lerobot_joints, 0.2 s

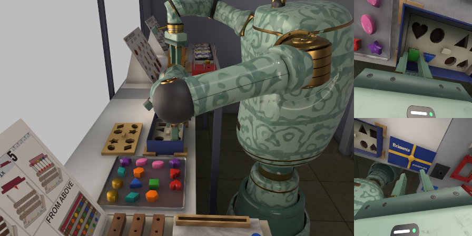R joints 122 66 -103 126 140 -112 66, 380 -281 1072, 0 0 -100, 50 -87 0, 36. L joints 89 26 -99 117 107 -98 122, 371 66 898, 0 0 -100, -2 -100 0, 27. Torso joints 324. Base. Camera 332 873 1367, 4 -90 -43, -100 -3 -1
{"right_j1.pos": 122.4, "right_j2.pos": 66.0, "right_j3.pos": -102.8, "right_j4.pos": 126.4, "right_j5.pos": 140.5, "right_j6.pos": -112.2, "right_j7.pos": 66.5, "right_grip.pos": 33, "left_j1.pos": 88.6, "left_j2.pos": 25.8, "left_j3.pos": -99.5, "left_j4.pos": 117.2, "left_j5.pos": 106.7, "left_j6.pos": -98.4, "left_j7.pos": 122.1, "left_grip.pos": 24, "t1.pos": 324.4, "forward.pos": 0.0, "left.pos": 0.0, "turn_left.pos": 0.0}

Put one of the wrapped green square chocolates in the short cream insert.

{"right_j1.pos": 122.4, "right_j2.pos": 66.0, "right_j3.pos": -102.8, "right_j4.pos": 126.4, "right_j5.pos": 140.5, "right_j6.pos": -112.2, "right_j7.pos": 66.5, "right_grip.pos": 33, "left_j1.pos": 87.9, "left_j2.pos": 25.7, "left_j3.pos": -99.7, "left_j4.pos": 116.9, "left_j5.pos": 105.7, "left_j6.pos": -98.1, "left_j7.pos": 121.9, "left_grip.pos": 23, "t1.pos": 324.4, "forward.pos": -0.1, "left.pos": 0.0, "turn_left.pos": 0.0}
